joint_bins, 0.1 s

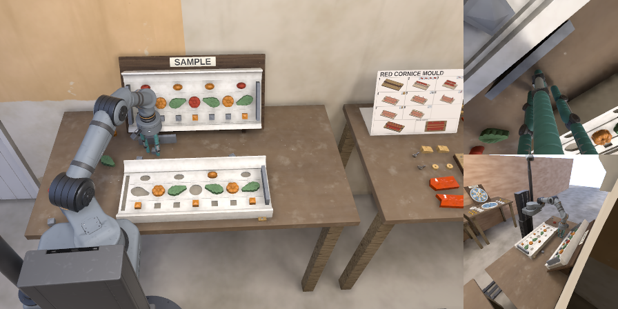R joints -32 55 64 65 -16 59 -42, 633 -100 26, 0 0 -100, 6 -100 0, 42. Torso joints 821. Base. Camera -503 -326 1314, 64 -7 -76, -9 -100 2

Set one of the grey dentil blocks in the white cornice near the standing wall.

128 128 128 128 128 128 128 83 128 128 128 128
